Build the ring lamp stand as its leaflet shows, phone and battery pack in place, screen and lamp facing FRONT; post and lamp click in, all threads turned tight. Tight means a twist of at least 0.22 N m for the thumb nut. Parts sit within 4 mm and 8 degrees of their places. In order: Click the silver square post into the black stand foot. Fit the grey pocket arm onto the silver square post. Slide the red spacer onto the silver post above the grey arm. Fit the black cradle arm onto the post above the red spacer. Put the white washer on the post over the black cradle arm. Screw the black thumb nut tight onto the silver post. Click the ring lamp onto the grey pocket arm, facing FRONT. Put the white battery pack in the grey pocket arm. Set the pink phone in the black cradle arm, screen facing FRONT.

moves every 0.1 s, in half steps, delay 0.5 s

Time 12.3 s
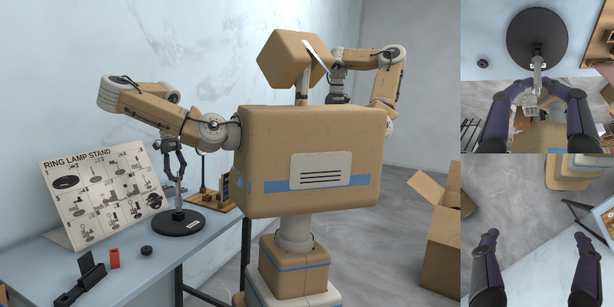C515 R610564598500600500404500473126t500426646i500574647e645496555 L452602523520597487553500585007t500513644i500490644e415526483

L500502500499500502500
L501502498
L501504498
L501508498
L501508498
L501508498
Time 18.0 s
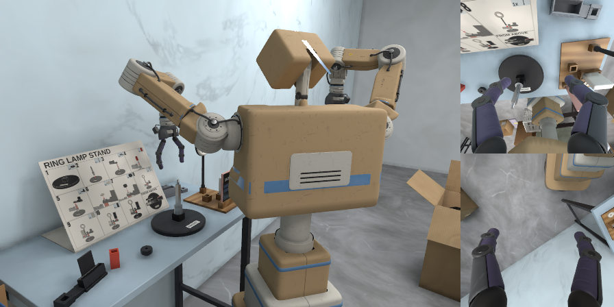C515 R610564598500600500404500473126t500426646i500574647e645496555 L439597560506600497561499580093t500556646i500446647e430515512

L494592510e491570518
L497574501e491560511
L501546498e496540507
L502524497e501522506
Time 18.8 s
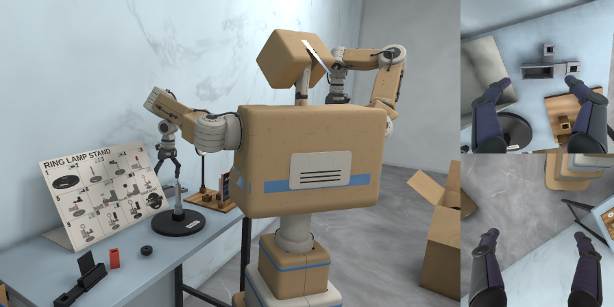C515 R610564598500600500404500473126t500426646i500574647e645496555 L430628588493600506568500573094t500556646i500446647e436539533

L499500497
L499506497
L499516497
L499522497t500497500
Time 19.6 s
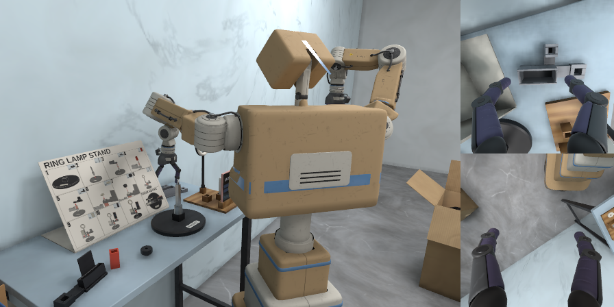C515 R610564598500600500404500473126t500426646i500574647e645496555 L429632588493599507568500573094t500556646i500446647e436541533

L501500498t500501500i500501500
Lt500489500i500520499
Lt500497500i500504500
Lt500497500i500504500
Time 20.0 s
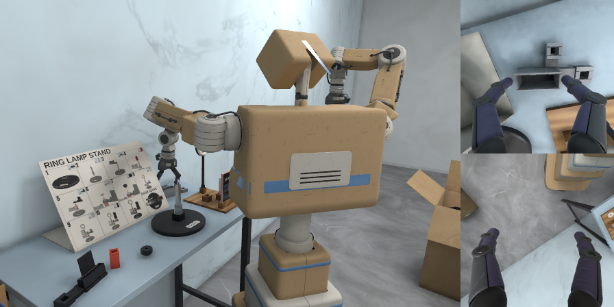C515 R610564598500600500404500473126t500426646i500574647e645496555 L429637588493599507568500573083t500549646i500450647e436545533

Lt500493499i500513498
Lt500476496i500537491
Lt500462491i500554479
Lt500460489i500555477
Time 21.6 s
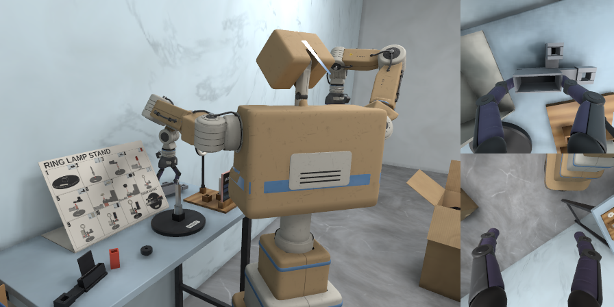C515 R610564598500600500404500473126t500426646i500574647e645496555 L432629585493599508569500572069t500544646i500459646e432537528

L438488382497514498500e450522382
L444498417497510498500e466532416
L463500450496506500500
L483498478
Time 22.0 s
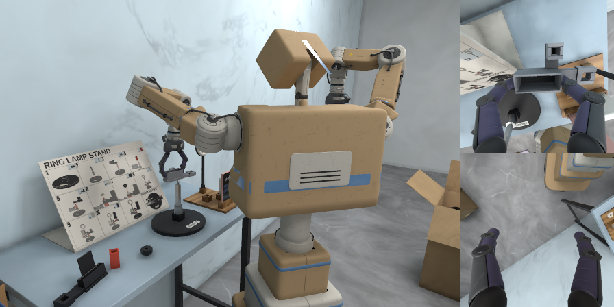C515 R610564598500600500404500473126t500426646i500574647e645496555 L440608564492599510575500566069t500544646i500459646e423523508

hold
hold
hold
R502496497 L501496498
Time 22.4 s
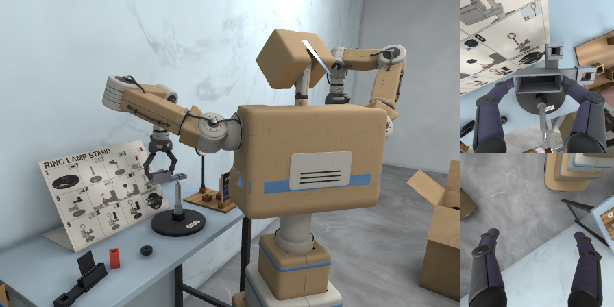C515 R610564598500600500404500473126t500426646i500574647e645496555 L430606544494599510581499559069t500544646i500459646e415528488

R502490497e498492503 L501488498e498500503
R502476497e498478503 L501474498e496490502
R502462497e497464501 L501460498e499470502
R502450497e494456498 L501448498e502456501
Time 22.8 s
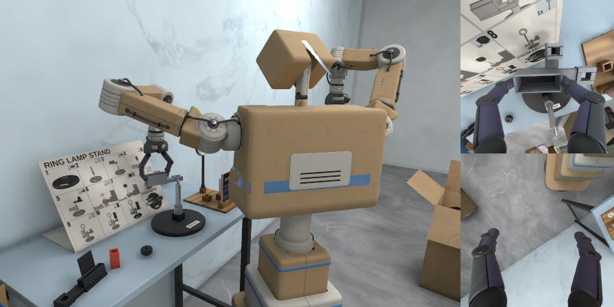C515 R610564598500600500404500473126t500426646i500574647e645496555 L428606542494599508581500558069t500544646i500459646e415528488

R501444498e490452496 L503442499e503452502
R501448498e493452500 L503446499e502452501
R501452498e497454501 L501450498e502452501
R504456498e499458502 L501454498e502456501
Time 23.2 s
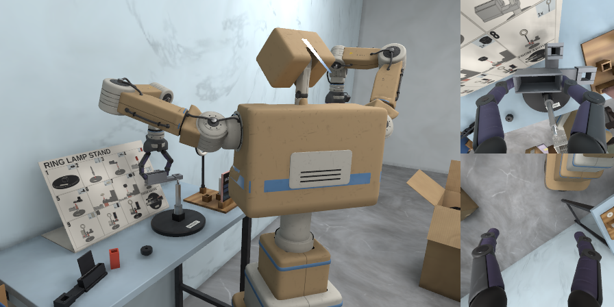C515 R610561598500600500404500473126t500426646i500574647e645492555 L428603542494599508581500558069t500544646i500459646e415525488

R504456498502500501500e499458502 L503452499e502456501
R502458497e499460502 L504454498e502458501
R501456498e496458502 L502454497e502458501
R501456498e495458504 L501456498e501458503
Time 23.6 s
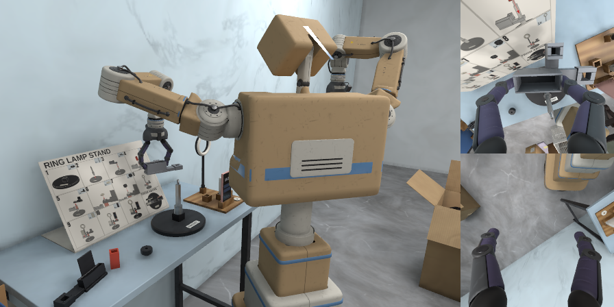C515 R610551598500600500404500473126t500426646i500574647e644482554 L428593542494599508581500558069t500544646i500459646e415516488

R502458497e498460503 L501458498e501460503
R502464497e501462506 L503464499e501460503
R504476498e503472507 L502476497e501470503
hold
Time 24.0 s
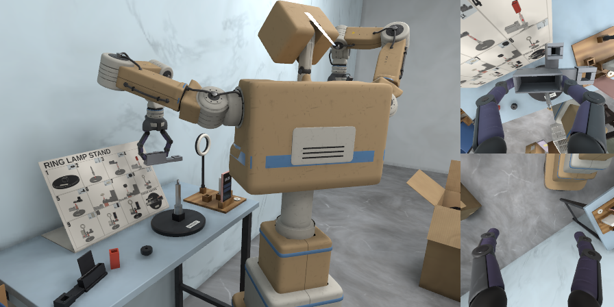C515 R610542598499600501404500473126t500426646i500574647e644473554 L428584542494599508581500558069t500544646i500459646e415507487

hold
hold
hold
hold
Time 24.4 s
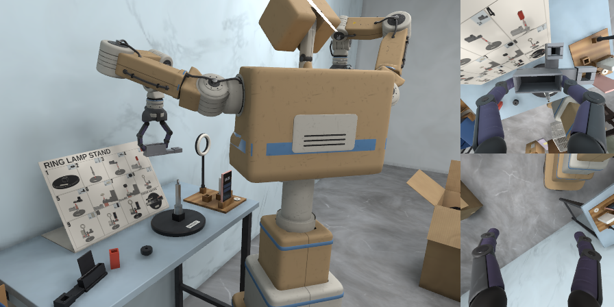C515 R610534598499600501404499473126t500426646i500574647e645466554 L428576542494599508581500558069t500544646i500459646e415499488

B501497504
B502489515
B504477531
R507500500 B507466547
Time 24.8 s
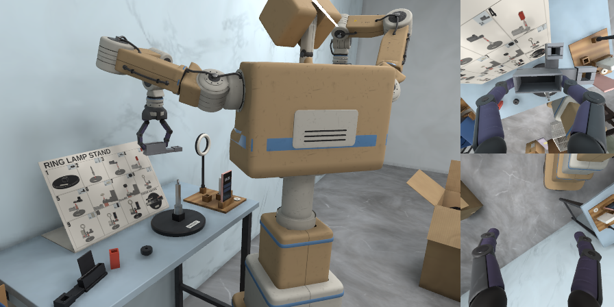C515 R610534598499600501404499473126t500426646i500574647e645466554 L428576542494599508581500558069t500544646i500459646e415499488

B510456561
L506494502 B511450568
B512447572
B512448573
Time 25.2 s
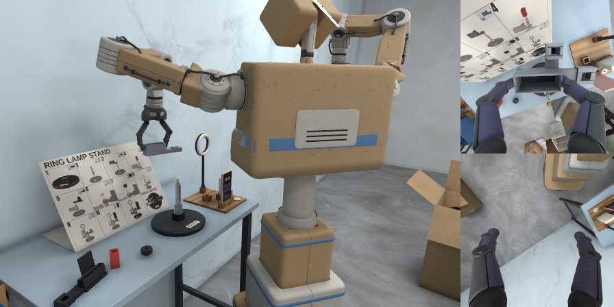C515 R609534602500600501405500469126t500426646i500574647e646466560 L429577539494599508579500562069t500544646i500459646e419499484

B511452567
B509458559
B506468544
B503480527
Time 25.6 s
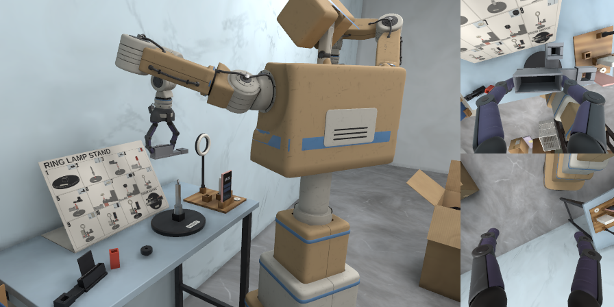C515 R605534621499600500412499452126t500426646i500574647e649466586 L440576526492599507566500575069t500544646i500459646e440499470

hold
hold
hold
hold
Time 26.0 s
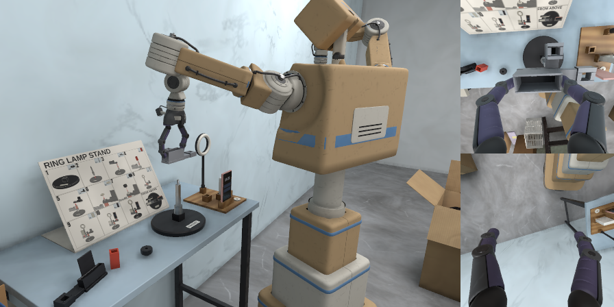C515 R599535637499600500421499438126t500426646i500574647e647466609 L452576516491599505553500585069t500544646i500459646e460499460

hold
hold
hold
hold
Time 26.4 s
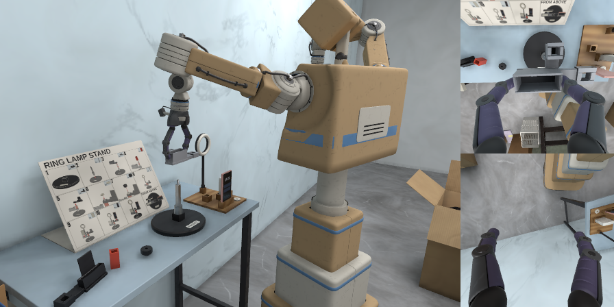C515 R597534637499600500423500436126t500426646i500574647e646466612 L453576513491599505551500586069t500544646i500459646e463499458

L492502488
L478508478
L456520460501500502500
L443528447
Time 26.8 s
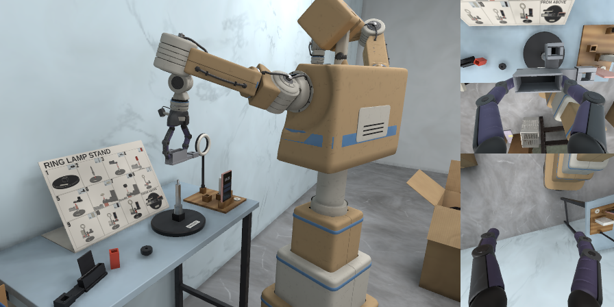C515 R597534638499600500423499437126t500426646i500574647e647466612 L453576514491599505551500586069t500544646i500459646e463499459

L453528452501498502500
L473524470
L489526488
L501530497e498504501
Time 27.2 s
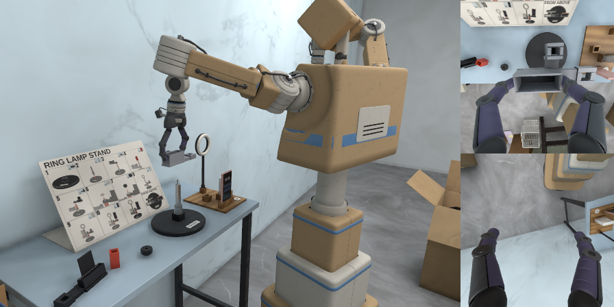C515 R597534638499600500423499437126t500426646i500574647e647466612 L448578510491599505551500586069t500544646i500459646e463502455

L504534499
L503532501
L502524499
L503512501
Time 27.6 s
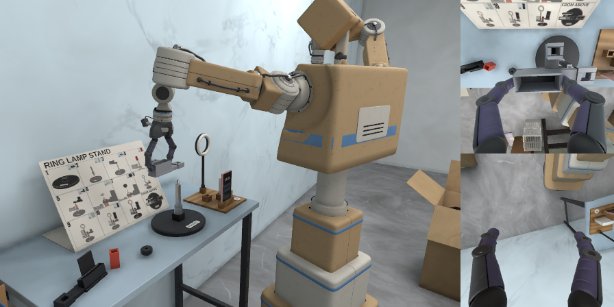C515 R597534637499600500423500437126t500426646i500574647e647466612 L440585503491599506550500586069t500544646i500459646e463508450

hold
L504498499
hold
hold
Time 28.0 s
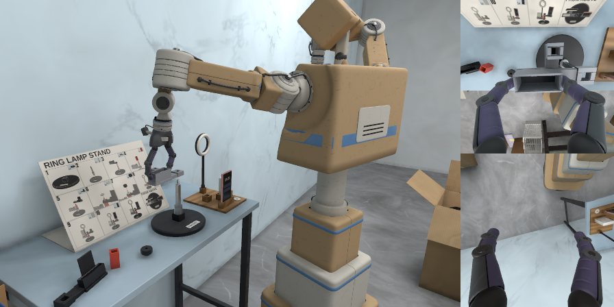C515 R597534638499600500423500437126t500426646i500574647e647466612 L441592503491599505550500586069t500544646i500459646e463509451

hold
hold
hold
L504496499
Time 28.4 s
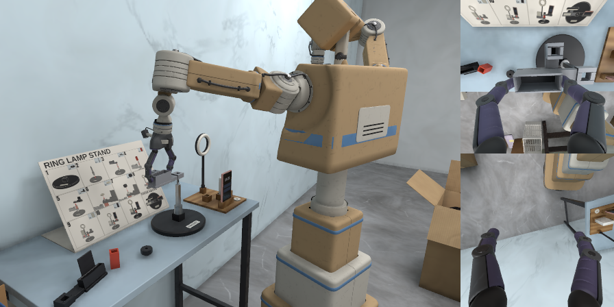C515 R597534638499600500423500437126t500426646i500574647e647466612 L441593503490599506550500587069t500544646i500459646e463509451

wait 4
L503498501
L503500501
L503500501
L504502499
L504504499
L504506499
L502506499
L502506499
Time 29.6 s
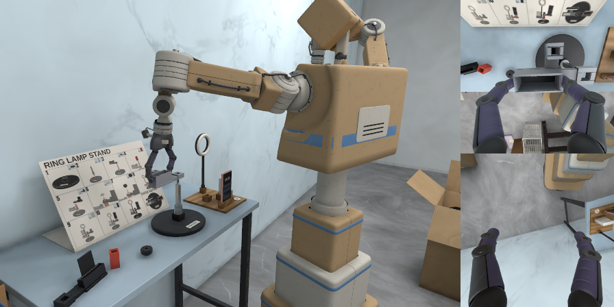C515 R597534638499600500423500437126t500426646i500574647e647466612 L441593503490599506550500587069t500544646i500459646e463509451

L503506501
L504508499
L503508498
L503506498
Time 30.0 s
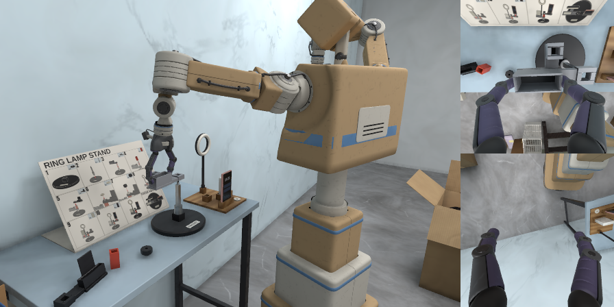C515 R597534637499600500423500437126t500426646i500574647e647466612 L441595503490599505550500587069t500544646i500459646e462510451

L503506501
L503508501
L502508499
L502506499
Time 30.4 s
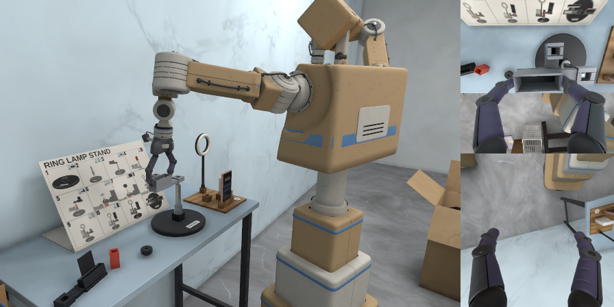C515 R597534638499600500423500437126t500426646i500574647e647466612 L441597503490599505550500587069t500544646i500459646e462511451

L503506501
L504504499
hold
hold
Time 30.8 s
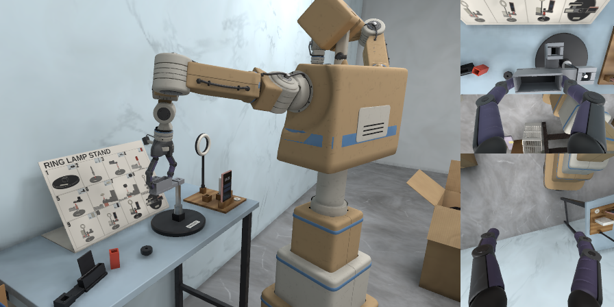C515 R597534638499600500423500437126t500426646i500574647e647466612 L441599503490599505550500586069t500544646i500459646e462511452

L502496499
hold
Le498508501
L503500501
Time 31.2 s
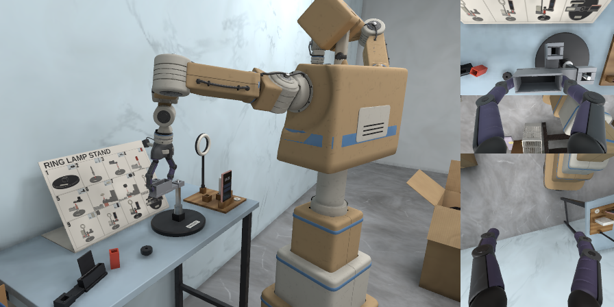C515 R597534638499600500423500437126t500426646i500574647e647466612 L441601503490599506550500586069t500544646i500459646e462512452

L503508501
L503518501
L503530498e496520505
L503540498e495528503
L502548499e494528506
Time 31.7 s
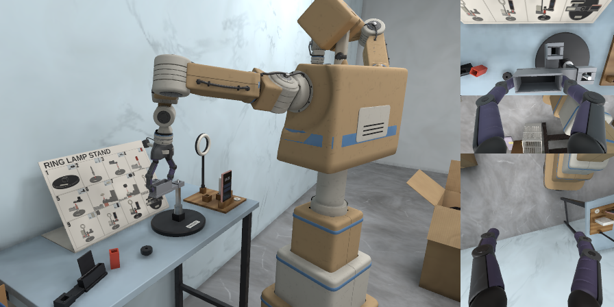C515 R597534638499600500423500437126t500426646i500574647e647466612 L441601503490599506550500587069t500544646i500459646e462513452

L502548499e493526512
L503542501
L503534501
L503524501
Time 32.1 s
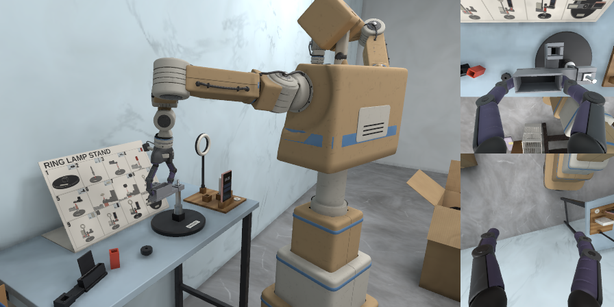C515 R597534638499600500423499437126t500426646i500574647e647466612 L441606503490599505550500586069t500544646i500459646e461517453

L503512498
L503502498
L503498501
hold
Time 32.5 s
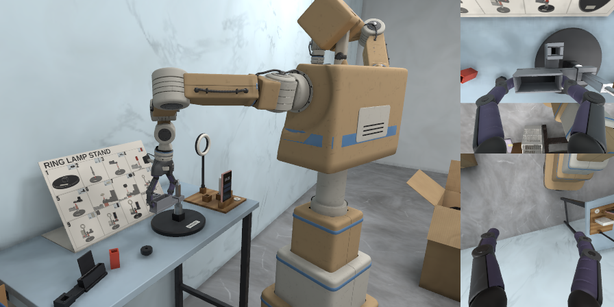C515 R597534638499600500423500437126t500426646i500574647e647466612 L441616504491599505550500586069t500544646i500459646e460521455

hold
hold
Lt500478497i500533493
L502494499t500501500i500500501
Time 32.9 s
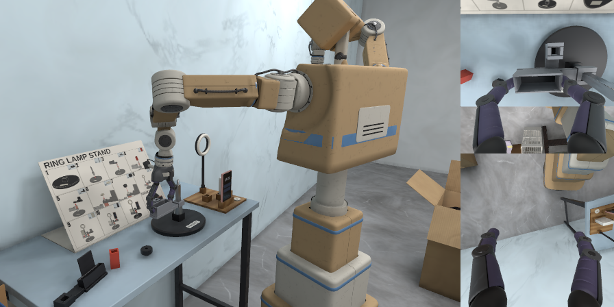C515 R597534637499600500423500437126t500426646i500574647e647466612 L441619503490599506550500587069t500544646i500459646e460521455

Lt500502500i500498500
Lt500504500i500497500
Lt500509500i500490499
Lt500510500i500489500
Lt500505500
Li500497500
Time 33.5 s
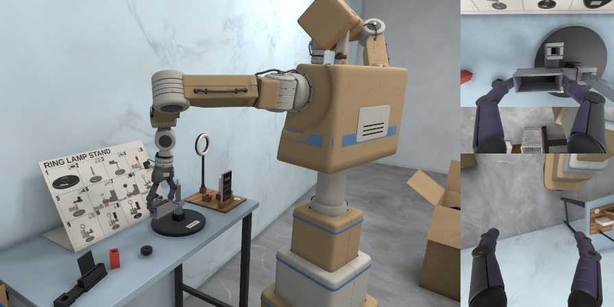C515 R597534638499600500423500437126t500426646i500574647e647466612 L441619503490599506550500587072t500545646i500457647e460521455

L504494499t500498500
L503482498i500501500
L501468497t500491500i500506500
L494450484502492499500t500488500i500512500
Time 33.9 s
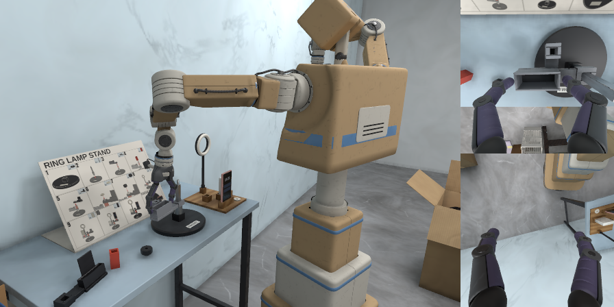C515 R597534638499600500423500437126t500426646i500574647e647466612 L441619503490599506550500587091t500555646i500448647e460521455

L486438468501482497500i500512500
L470452433500464493500t500494500i500512500
L453472404499446491500t500497500i500512500
L444490384499434491500t500496500i500512500
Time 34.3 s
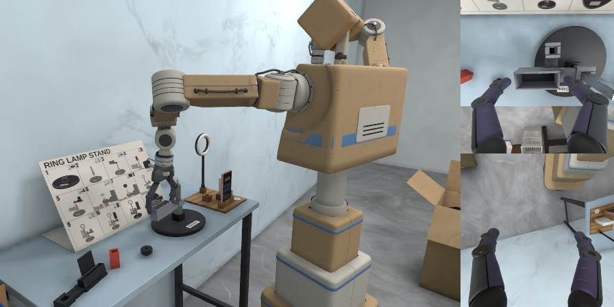C515 R597534638499600500423500437126t500426646i500574647e647466612 L441617503490599506550500586091t500553646i500446647e461521454

L437496374499428491500t500490500i500505500
L438500371497428492500t500490500i500505500
L438506375497430492500t500491499i500514497
L450520396496440493500t500497500i500503500
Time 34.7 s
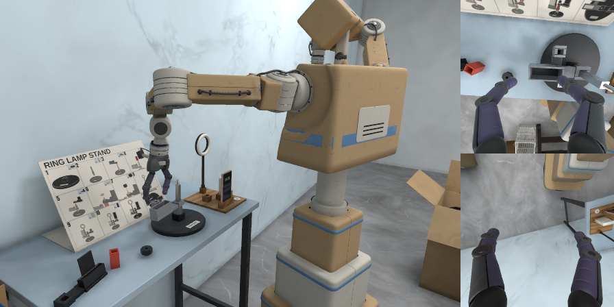C515 R597534638499600500423499437126t500426646i500574647e647466612 L436608494493600505534498594065t500542646i500460647e464520444

L464536425495456496500t500489498i500516496
L479552454494474499500t500500501i500495501
L491562479
L501564494
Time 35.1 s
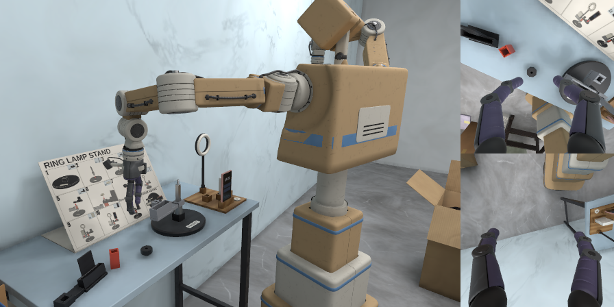C515 R597534637499600500423499437126t500426646i500574647e647466612 L424608469498600503485497599047t500532646i500469647e467522439

L502554499499500503500
L503534501
L503516501
L504504499
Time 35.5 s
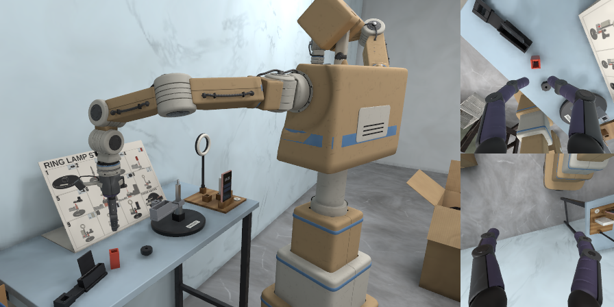C515 R597534638499600500423499437126t500426646i500574647e647466612 L417616455501600501459500591032t500526645i500477645e464524445

hold
hold
hold
L503498501
